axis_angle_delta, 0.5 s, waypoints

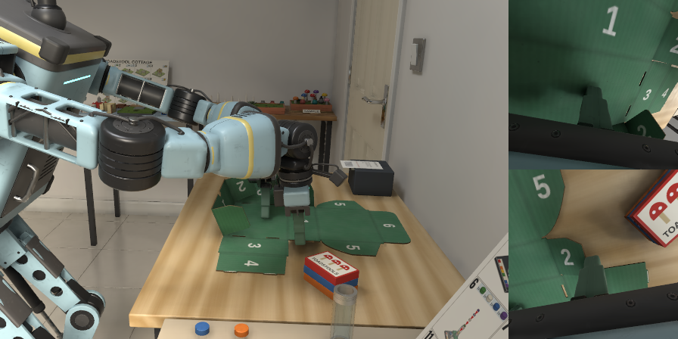R 657 -214 41, 12 1 -99, -12 -99 -3, 0. L 597 -25 15, -3 -47 -88, -9 -88 47, 0. Base. Camera 527 -1039 437, 4 96 -29, 100 -3 2

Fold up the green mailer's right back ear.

right position: 1.4 8.1 0.4; rotation: 0.94 -0.33 0.00 14.7
left position: 0.0 0.0 -1.1; rotation: 0.74 0.68 -0.01 0.7
base: 0.0 0.0 0.0
